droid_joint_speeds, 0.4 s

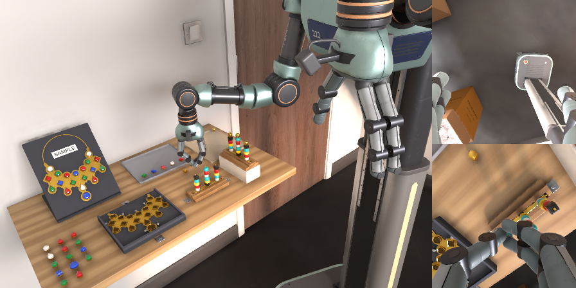R joints 7 1 95 0 -103 -163, 455 -240 115, -1 0 -100, -95 30 0, 0, tips 0 -5 146, 12 5 147, -12 5 147. L joints 16 99 129 -73 97 -52, 349 385 495, 0 0 -100, 0 -100 0, 126, tips 0 75 145, 12 -74 147, -12 -74 147. Torso joints 896. Base. Camera 630 745 739, -22 -84 -49, -95 29 -8

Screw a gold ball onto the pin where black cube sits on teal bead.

[0.00, 0.25, -0.16, 0.26, 0.19, 0.48, 0.87, 0.000, -0.037, 0.002, 0.000, 0.034, -0.001, 0.000, 0.033, 0.002, -0.02, 0.03, 0.00, 0.01, -0.03, -0.01, 0.00, 0.000, 0.000, 0.000, 0.000, 0.000, 0.000, 0.000, 0.000, 0.000, 0.000, 0.000, 0.000, 0.000]
